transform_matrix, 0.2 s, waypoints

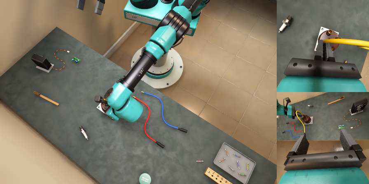R 466 -252 301, 81 -1 -59, -13 -98 -16, 94. L 816 -36 90, -8 -64 -77, -99 13 -1, 5. Camera 1033 207 938, -37 -15 -92, -34 94 -2
right matrix: 0.575 -0.133 0.807 0.466 -0.206 -0.978 -0.014 -0.252 0.792 -0.158 -0.590 0.301; gripper: 0.094
left matrix: -0.106 -0.991 -0.080 0.816 -0.760 0.133 -0.636 -0.036 0.641 -0.006 -0.768 0.090; gripper: 0.005

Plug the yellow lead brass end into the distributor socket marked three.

left matrix: -0.091 -0.993 -0.076 0.812 -0.773 0.119 -0.623 -0.037 0.628 0.002 -0.778 0.080; gripper: 0.000
